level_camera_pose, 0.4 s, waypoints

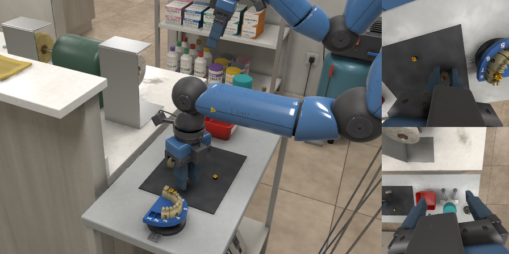R 86 399 1106, -24 97 6, 25 0 97, 94. L 13 606 721, 0 100 0, -76 0 -65, 27. Base. Camera 632, 2 54 84, 100 -4 0
R521600527476597506525500597094 L503652430500600500424500435027 B500500500

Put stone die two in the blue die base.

L503652430500600500424500435008
